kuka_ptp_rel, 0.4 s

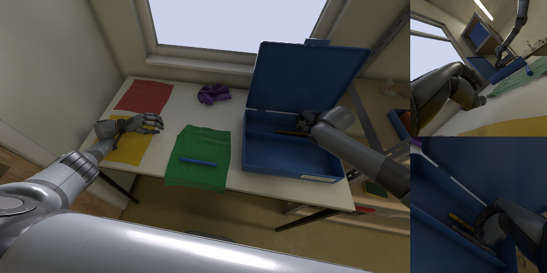R joints 31 59 -53 89 36 -42 48, 638 -316 861, 0 0 -100, 100 3 0, 5, tips 17 40 120, 25 58 123, 6 64 123, -12 33 68. L joints 26 34 -29 21 -31 94 50, 538 294 854, 27 -75 -60, -21 56 -80, 22, tips 17 -28 124, 25 -66 125, 6 -66 125, -14 -66 121. Torso joints 736. Base. Head 10 56. Camera 120 12 1478, 55 10 -83, 17 -99 0

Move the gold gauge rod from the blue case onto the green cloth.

R: PTP_REL {A1 -0.05, A2 0.05, A3 0.03, A4 0.10, A5 -0.05, A6 -0.02, A7 0.05}
R: GRIP(0.4)
R: SET_thumb({thumb_x 2.6, thumb_y 10.2, thumb_z -2.5})
R: SET_index({index_x 0.6, index_y 5.4, index_z 1.0})
R: SET_middle({middle_x 0.0, middle_y 6.1, middle_z 0.7})
L: PTP_REL {A1 -0.13, A2 0.07, A3 0.07, A4 0.25, A5 -0.01, A6 -0.07, A7 0.05}
L: GRIP(22.4)
